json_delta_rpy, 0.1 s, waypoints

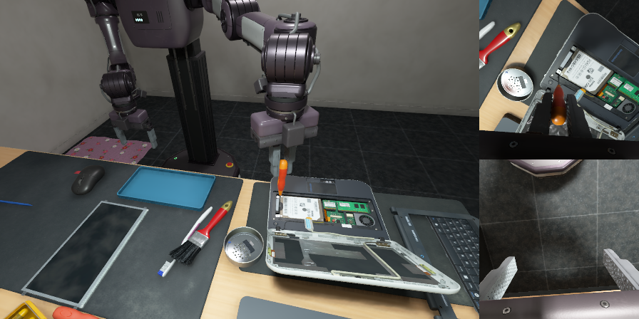R 442 32 770, 0 0 -100, 0 100 0, 110. L 655 537 912, 6 3 -100, -51 86 -1, 17. Camera 1022 550 1227, -75 -20 -63, -23 97 -4

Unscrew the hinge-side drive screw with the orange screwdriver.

{"right": {"position": {"x": 0.0, "y": -0.2, "z": 0.2}, "rotation": {"roll": 0.0, "pitch": -0.1, "yaw": 0.0}}, "left": {"position": {"x": 0.8, "y": -0.2, "z": -2.1}, "rotation": {"roll": 2.1, "pitch": 2.1, "yaw": -37.8}, "grip": 0.00}}
